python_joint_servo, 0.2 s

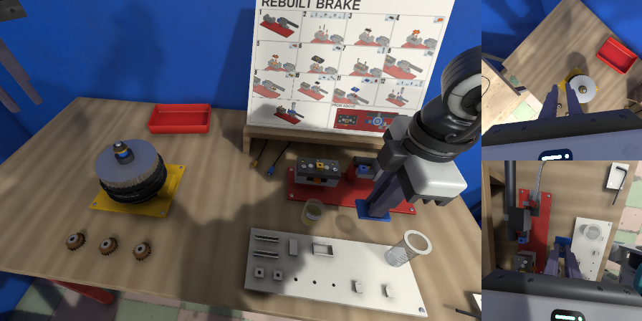R joints 111 61 -109 125 -85 85 -20, 374 -258 104, 4 -3 -100, -99 14 -4, 13. L joints 123 58 -95 103 -83 108 -92, 456 342 286, 19 18 -97, 71 -71 1, 20. Torso joints 334. Base. Head 0 48. Camera 149 0 482, 67 0 -74, 0 -100 0
right.servo_j([1.938, 1.069, -1.905, 2.187, -1.481, 1.476, -0.344])
right.gripper.move(0.013)
left.servo_j([2.142, 1.010, -1.656, 1.796, -1.454, 1.881, -1.605])
left.gripper.move(0.020)
torso.move(0.334)
base.move(0.000, 0.000, 0.000)
head.move(0.000, 0.836)

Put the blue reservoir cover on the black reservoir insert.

right.servo_j([1.979, 1.031, -1.871, 2.015, -1.453, 1.538, -0.477])
right.gripper.move(0.000)
left.servo_j([2.143, 1.009, -1.655, 1.794, -1.453, 1.883, -1.606])
head.move(-0.001, 0.836)
